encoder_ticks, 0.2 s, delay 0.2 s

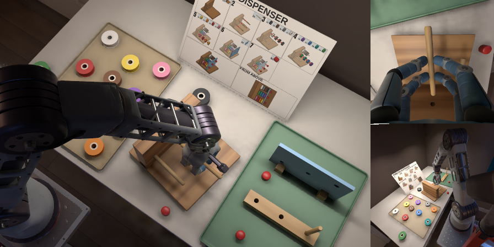R joints 40 24 116 -1 39 151, 679 -317 102, 1 -3 -100, -98 17 -2, 8, tips 18 -15 146, 18 9 146, -18 11 146, -18 -13 146. Torso joints 342. Base. Camera 413 -458 1124, 30 22 -93, 56 -83 -1
2502,2321,3362,2035,2490,3765,8,18,-15,146,18,9,146,-18,11,146,-18,-13,146,342,0,0,2048

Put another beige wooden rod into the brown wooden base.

2503,2327,3353,2048,2513,3767,0,18,-10,144,18,2,144,-18,3,143,-18,-5,143,342,0,0,2048
